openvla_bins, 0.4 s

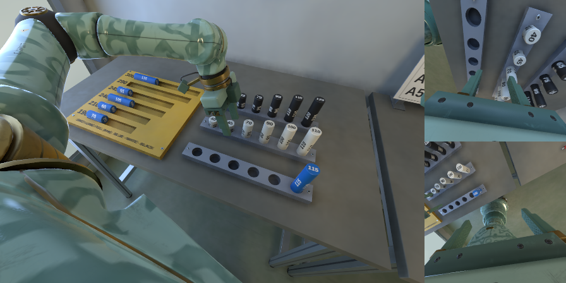R 271 -18 155, 0 62 79, 79 48 -38, 110. L 51 -50 493, 32 68 66, 39 -73 56, 56. Base. Head 38 52. Camera 465, 0 -62 -79

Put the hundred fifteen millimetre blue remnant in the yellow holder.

128 128 128 128 128 128 255 181 173 97 112 159 105 130 128 128 128 128 128
